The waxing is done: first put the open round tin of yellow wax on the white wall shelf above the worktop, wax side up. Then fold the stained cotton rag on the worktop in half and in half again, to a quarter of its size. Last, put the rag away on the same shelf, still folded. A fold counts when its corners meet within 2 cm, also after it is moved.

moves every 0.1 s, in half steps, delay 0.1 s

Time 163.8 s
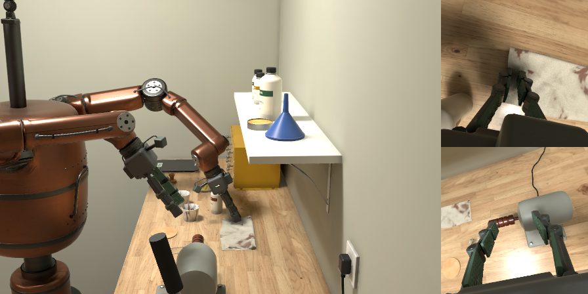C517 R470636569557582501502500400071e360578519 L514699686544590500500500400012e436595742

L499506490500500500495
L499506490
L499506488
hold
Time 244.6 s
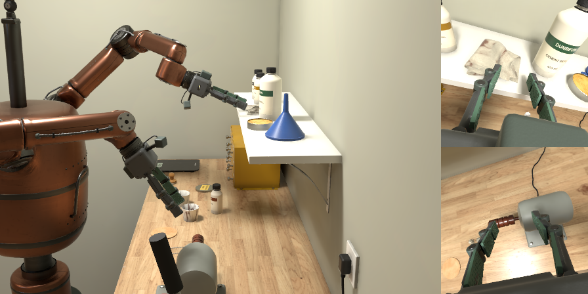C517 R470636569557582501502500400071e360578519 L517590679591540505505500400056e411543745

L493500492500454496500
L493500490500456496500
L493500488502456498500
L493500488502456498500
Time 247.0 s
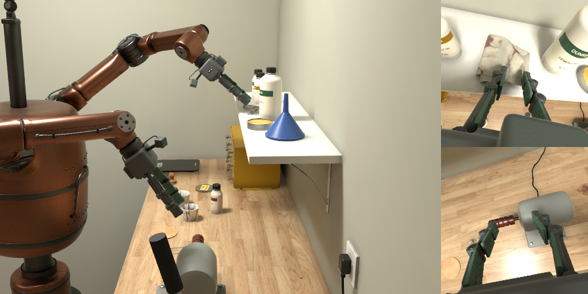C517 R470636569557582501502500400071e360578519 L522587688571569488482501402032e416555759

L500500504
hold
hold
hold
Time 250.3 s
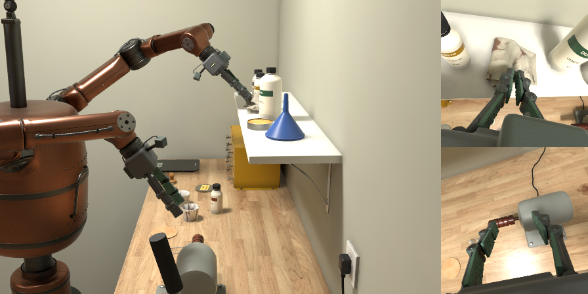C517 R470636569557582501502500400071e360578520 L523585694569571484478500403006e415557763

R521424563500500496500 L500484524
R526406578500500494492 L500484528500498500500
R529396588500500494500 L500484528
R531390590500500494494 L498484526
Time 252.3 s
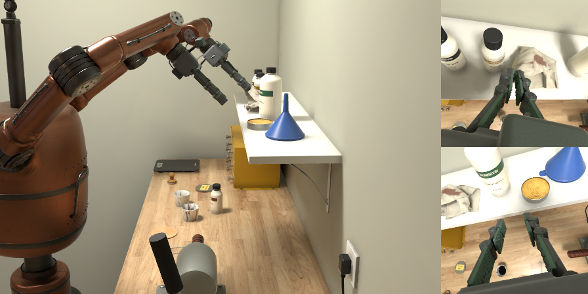C517 R501578650569572505508500400039e410547574 L523580713569571486481500402006e410558772

R573526619
R570530611500500498497
R561528596
R548522575
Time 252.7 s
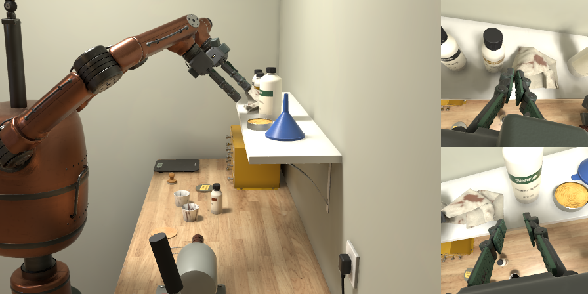C517 R514581672570571506508500400037e421551600 L523580713569571486481500402006e410558772

R529514546
hold
hold
R500500498
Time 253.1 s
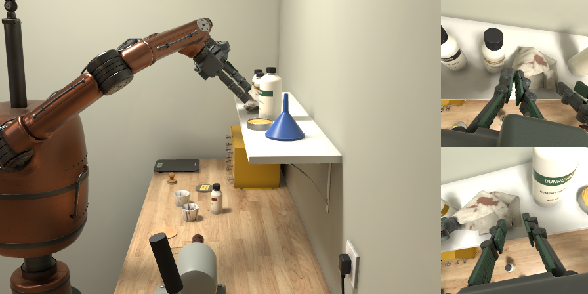C517 R519584680570571505508500400036e423553607 L523580713569571486481500402006e410558772

hold
hold
hold
hold
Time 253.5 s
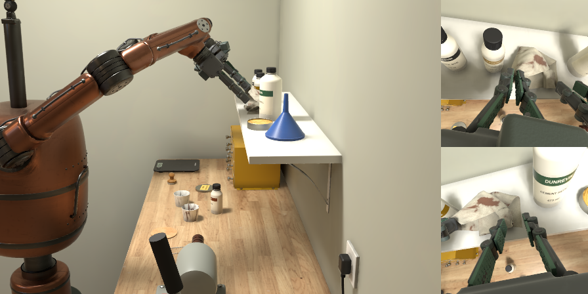C517 R519584680570571506508500400036e423553606 L523580713569571486481500402006e410558772

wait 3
R498498500 L498498498
hold
R498496498
hold
hold
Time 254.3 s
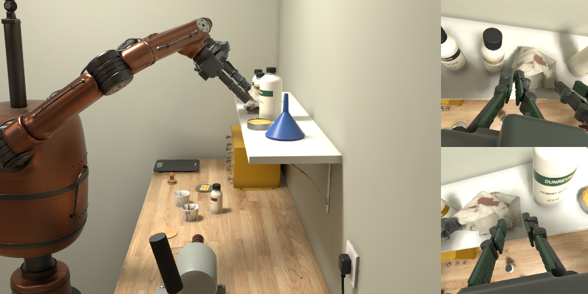C517 R519584680570571506508500400036e423553606 L523580713569571486481500402006e410558772

hold
R508508495502508500487
R514516493506518500474
R521524490508526499500
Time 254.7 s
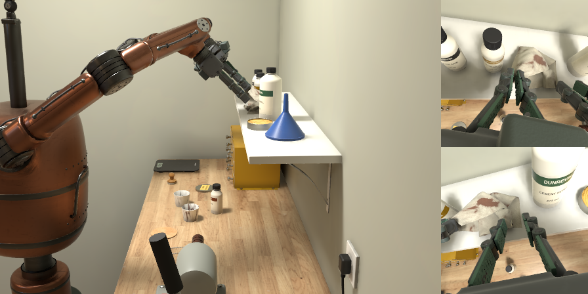C517 R519584679571571505506500400032e423553606 L522580713569571486481500402006e410558772

R521528490508528499478 L500500500
R519528491506526500500
R514528495504520500500
R510528497
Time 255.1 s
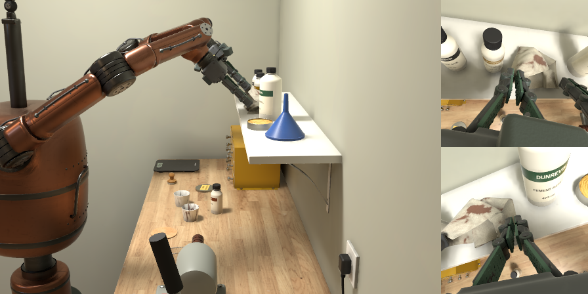C517 R523589678571571496490505401004e424555612 L523580713569571486481500402006e410558772

R506528502
R502524504
R501518508500500500508
R499510510
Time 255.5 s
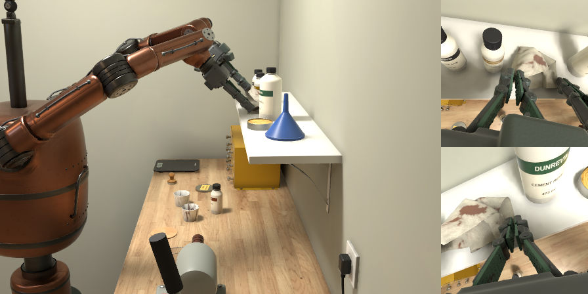C517 R524593678571571495488505401004e425556613 L523580713569571486481500402006e410558772

R499504512500500500517
R499498512
R499500512
R501500508
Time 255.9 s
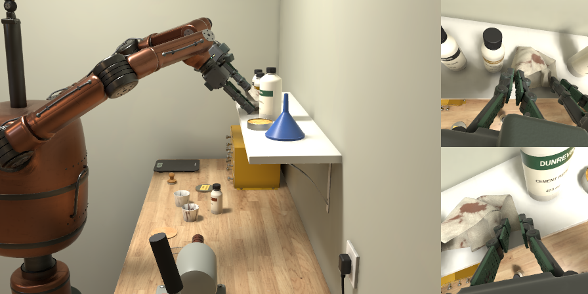C517 R524593680571571495488505401021e425557615 L523580713569571486481500402006e410558772

hold
hold
hold
hold
R500502500496500500497
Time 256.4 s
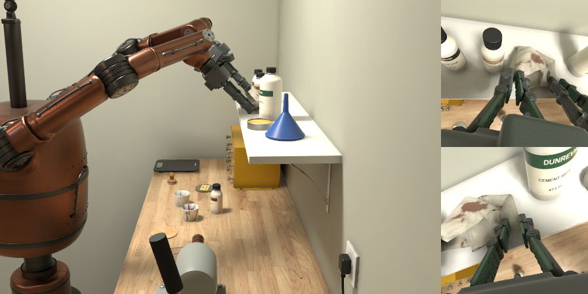C517 R524593681571571495488505401021e425557616 L523580713569571486481500402006e410558772

R500504504494500500490
R500504506492500501500
R501504508492500501493
R501504508494500500497
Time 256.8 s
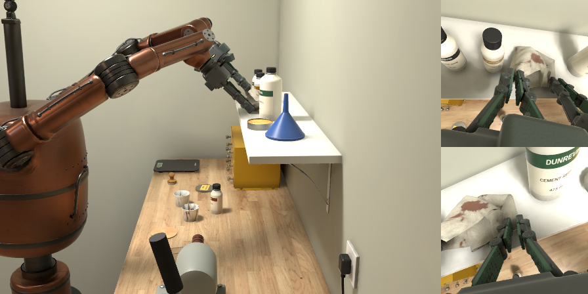C517 R524594682570571492488501401007e425557618 L523580713569571486481500402006e410558772

R501502508
R502502506498500500495
R503502508
hold
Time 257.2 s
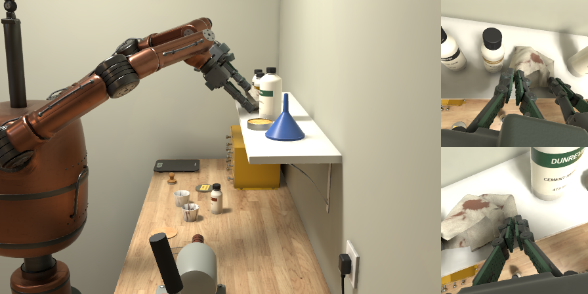C517 R525594683570570491488500401002e425558621 L522580713569571486481500402006e410558772

hold
R500502500
hold
hold
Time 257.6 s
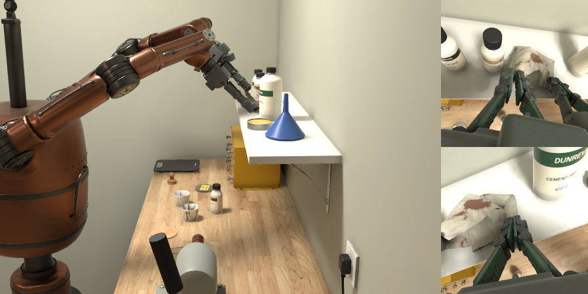C517 R525594683570570491488500401001e425558621 L522580713569571486481500402006e410558772

hold
R498494496
R496484494500496500500
R494476494
R492472495502494500500
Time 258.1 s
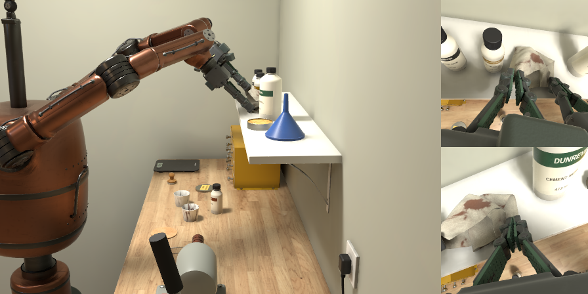C517 R525593683570570492489499401001e425557620 L523580713569571486481500402006e410558772

R492478497
hold
hold
hold
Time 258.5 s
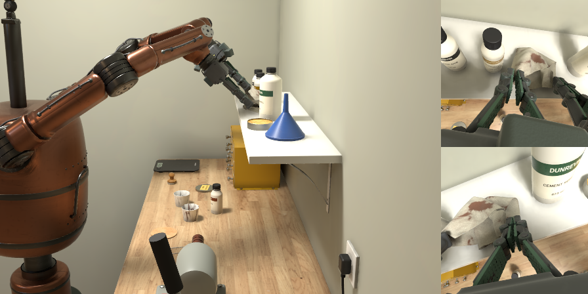C517 R524590682571571494491500400001e424556619 L523580713569571486481500402006e410558772

R493484492500496500500 L490490499500492500500e491480491
R487470485500494500500 L480480497500484500500e485468487
R480456479500492500500 L470470496500476500500e481460481
R476450478500492500500 L466466495502474500500
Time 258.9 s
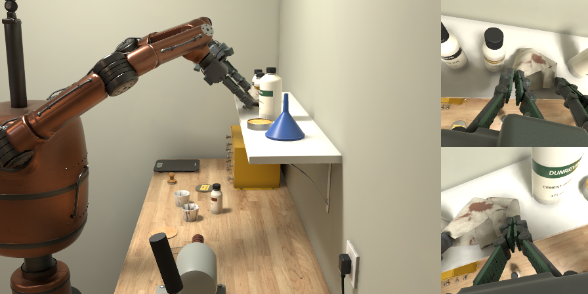C517 R523587681571571495493500400001e423554616 L521579713570571489485500401006e408554771

R476450478500492500500 L466468497502476500500
R477454482500492500500 L466470499500478500500
R477454482500492500500 L464470501500484500500
R473454484500492502500 L460466499500490502500
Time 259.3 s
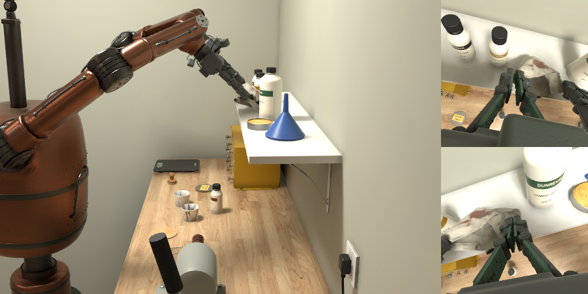C517 R519580678571570498498500400001e421551610 L516574712571571499499500400006e405549768

R467452482500494502500 L458466499
R463454485498494502500 L458468497
R459454485 L456470499500500502500
R453456487 L454470497500500502500
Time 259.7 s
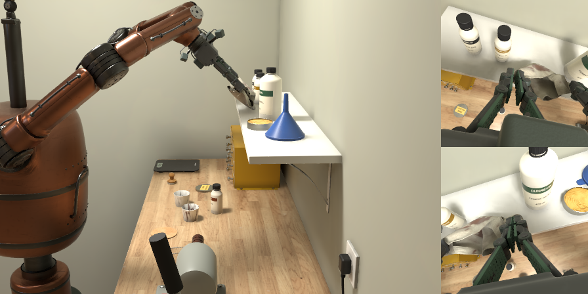C517 R514572675570571501501500400001e418547606 L509568712570571501502500400006e402546769

R447458488500500502500e472468478 L452474498
R443464488e472468478 L450478496500500504500
R441472488500500504500 L450486496
R439482488 L447494494500500504500
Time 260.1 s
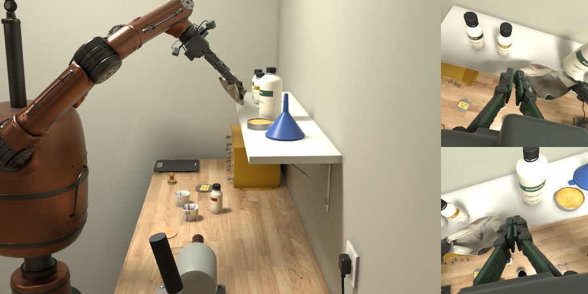C517 R507566674570571501502500400001e415543603 L502564712570572501502500400006e399544770

R435492489500500506500 L447500494500500504500
R435498487 L447504494
R435504487500502506500 L449508492500500504500
R443506490 L455508491498500504500
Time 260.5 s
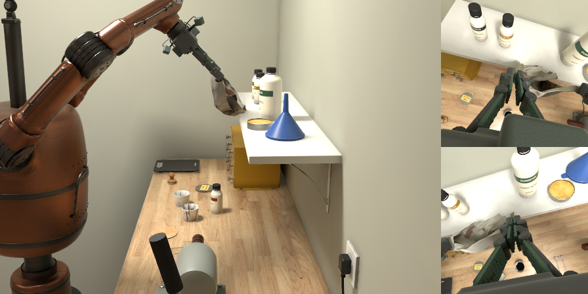C517 R495564671568573501502500400001e410539596 L493564711568573501502500400006e395543774

R459506493498500504500 L469506494
L484502497
L494500500500500502500
R500500500500500502500
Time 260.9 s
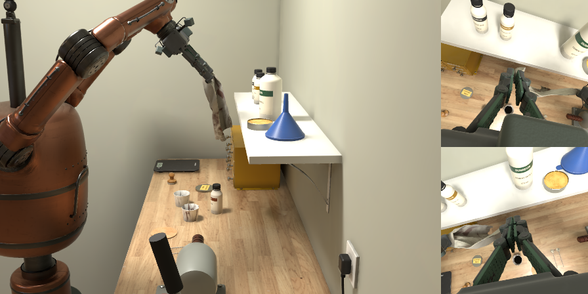C517 R489565670567574501502500400001e409538594 L488565710567574501502500400006e393543775

hold
hold
hold
hold
